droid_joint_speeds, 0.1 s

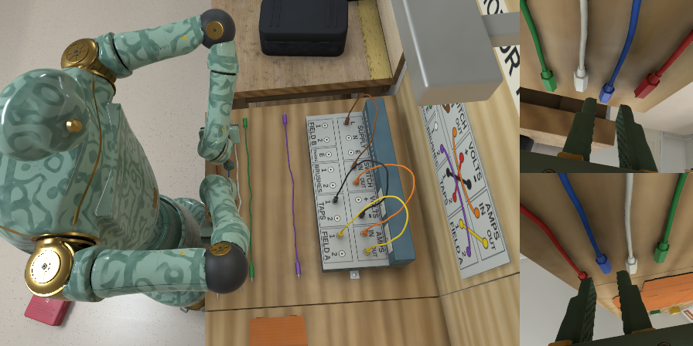R joints 105 7 -130 113 131 -117 53, 350 -185 41, -2 -70 -71, 100 -1 -1, 22. L joints 108 13 -136 119 123 -111 50, 349 231 38, 0 70 -71, -100 0 0, 21. Torso joints 282. Base. Camera 513 -391 1109, -5 39 -92, 100 -6 -8

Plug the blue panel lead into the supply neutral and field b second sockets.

[-0.19, 0.08, -0.08, -0.08, -0.24, 0.03, -0.03, 0.80, -0.33, 0.30, 0.09, -0.08, -0.24, -0.28, 0.06, 0.81, -0.004, 0.000, 0.000, 0.00]
